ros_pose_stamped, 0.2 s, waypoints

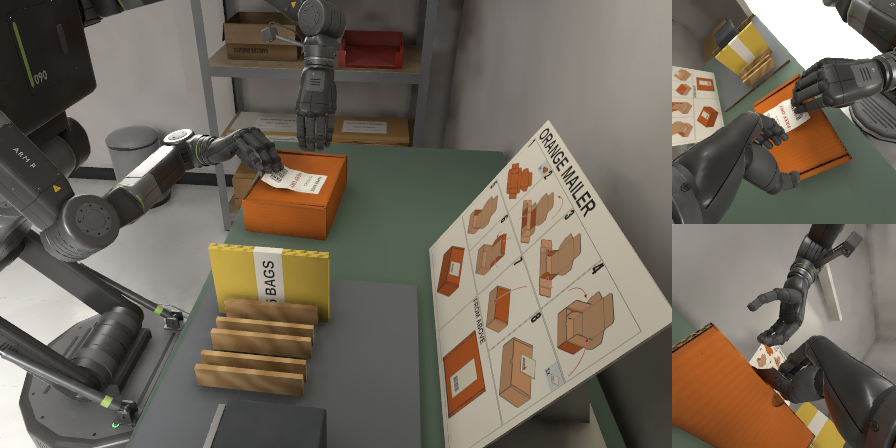R 495 -8 913, 80 -42 -43, 49 6 87, 0, tips 16 40 124, 20 51 126, 4 51 125, -12 47 120, -27 49 109. L 553 66 953, -4 26 -97, 0 97 26, 50, tips 15 -14 124, 21 -79 126, 4 -80 125, -13 -80 121, -27 -82 109. Base. Camera 703 -861 1370, -8 82 -56, 99 10 1
right_pose: {position: {x: 0.4947, y: -0.0083, z: 0.9130}, orientation: {x: 0.655, y: 0.534, z: 0.209, w: 0.492}}
right_gripper: {position: 0.0000}
right_thumb: {thumb_x: 0.0159, thumb_y: 0.0404, thumb_z: 0.1238}
right_index: {index_x: 0.0202, index_y: 0.0515, index_z: 0.1256}
right_middle: {middle_x: 0.0043, middle_y: 0.0510, middle_z: 0.1250}
right_ring: {ring_x: -0.0121, ring_y: 0.0470, ring_z: 0.1201}
right_little: {little_x: -0.0272, little_y: 0.0487, little_z: 0.1094}
left_pose: {position: {x: 0.5530, y: 0.0656, z: 0.9533}, orientation: {x: 0.001, y: -0.991, z: -0.130, w: 0.020}}
left_gripper: {position: 0.0503}
left_thumb: {thumb_x: 0.0149, thumb_y: -0.0141, thumb_z: 0.1243}
left_index: {index_x: 0.0209, index_y: -0.0791, index_z: 0.1255}
left_middle: {middle_x: 0.0041, middle_y: -0.0797, middle_z: 0.1253}
left_ring: {ring_x: -0.0126, ring_y: -0.0801, ring_z: 0.1215}
left_little: {little_x: -0.0270, little_y: -0.0819, little_z: 0.1094}
base: {forward: 0.0000, left: 0.0000, turn_left: 0.000}

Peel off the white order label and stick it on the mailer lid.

right_pose: {position: {x: 0.4947, y: -0.0080, z: 0.9130}, orientation: {x: 0.655, y: 0.534, z: 0.209, w: 0.492}}
right_thumb: {thumb_x: 0.0169, thumb_y: 0.0512, thumb_z: 0.1202}
right_index: {index_x: 0.0204, index_y: 0.0423, index_z: 0.1218}
right_middle: {middle_x: 0.0037, middle_y: 0.0490, middle_z: 0.1242}
right_ring: {ring_x: -0.0118, ring_y: 0.0455, ring_z: 0.1193}
right_little: {little_x: -0.0273, little_y: 0.0487, little_z: 0.1094}
left_pose: {position: {x: 0.5458, y: 0.0384, z: 0.9422}, orientation: {x: 0.001, y: -0.991, z: -0.130, w: 0.020}}
left_gripper: {position: 0.0499}
left_thumb: {thumb_x: 0.0151, thumb_y: -0.0140, thumb_z: 0.1243}
left_index: {index_x: 0.0209, index_y: -0.0788, index_z: 0.1255}
left_middle: {middle_x: 0.0040, middle_y: -0.0797, middle_z: 0.1253}
left_ring: {ring_x: -0.0127, ring_y: -0.0803, ring_z: 0.1214}
left_little: {little_x: -0.0271, little_y: -0.0819, little_z: 0.1094}
base: {forward: 0.0000, left: 0.0002, turn_left: 0.000}
